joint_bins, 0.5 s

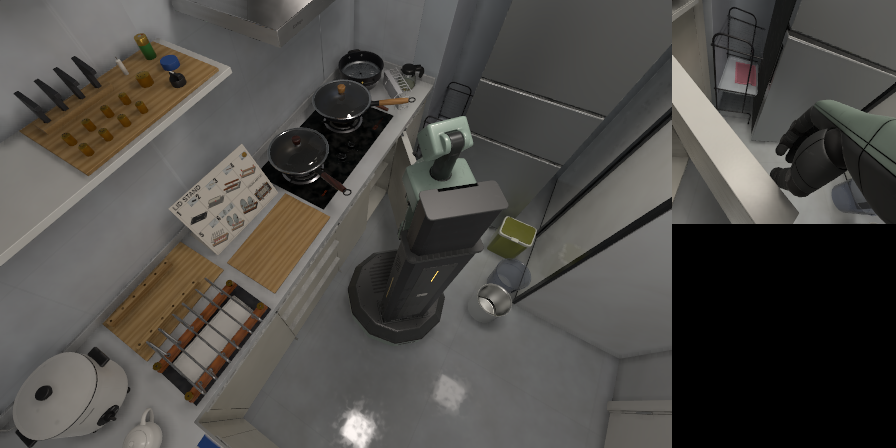R joints 28 3 130 -13 -101 38, 471 -229 697, 15 16 -98, 38 -92 -9, 20, tips 20 37 149, 27 76 150, 5 75 150, -16 77 146. Torso joints 416. Base. Camera -547 399 2106, 49 -5 -87, -16 -99 -3

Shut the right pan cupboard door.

102 113 145 155 130 95 46 128 128 128 128 128 128 128 128 128 128 128 128 128 128 128 128
